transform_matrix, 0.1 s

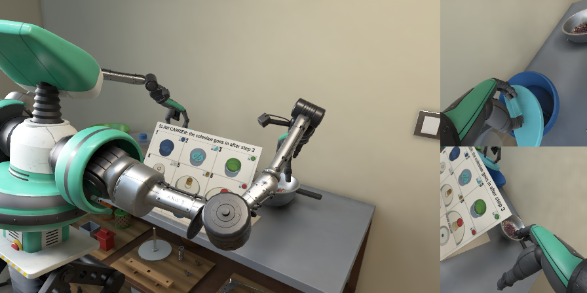R 453 -479 226, 1 0 -100, 82 58 0, 96, tips 15 -12 123, 21 106 124, 4 106 125, -12 107 122, -28 104 102. L 640 77 185, -2 0 -100, -91 41 2, 43, tips 15 -19 124, 24 -78 125, 6 -77 125, -10 -43 56, -22 -42 51. Base. Camera -396 -793 617, 79 50 -35, 55 -84 5
right matrix: -0.577 0.817 0.005 0.453 0.817 0.577 -0.003 -0.479 -0.005 0.003 -1.000 0.226; gripper: 0.096; thumb: 0.015 -0.012 0.123; index: 0.021 0.106 0.124; middle: 0.004 0.106 0.125; ring: -0.012 0.107 0.122; little: -0.028 0.104 0.102
left matrix: -0.408 -0.913 -0.024 0.640 -0.913 0.408 -0.001 0.077 0.011 0.021 -1.000 0.185; gripper: 0.043; thumb: 0.015 -0.019 0.124; index: 0.024 -0.078 0.125; middle: 0.006 -0.077 0.125; ring: -0.010 -0.043 0.056; little: -0.022 -0.042 0.051
base: 0.000 0.000 0.000

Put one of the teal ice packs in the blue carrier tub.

right matrix: -0.577 0.817 0.006 0.453 0.817 0.577 -0.002 -0.480 -0.005 0.004 -1.000 0.226; ring: -0.013 0.107 0.122
left matrix: -0.136 -0.991 -0.009 0.671 -0.991 0.136 0.003 0.046 -0.002 0.010 -1.000 0.165; gripper: 0.029; thumb: 0.016 -0.033 0.121; index: 0.023 -0.070 0.124; middle: 0.006 -0.069 0.123; ring: -0.010 -0.042 0.056; little: -0.021 -0.042 0.051
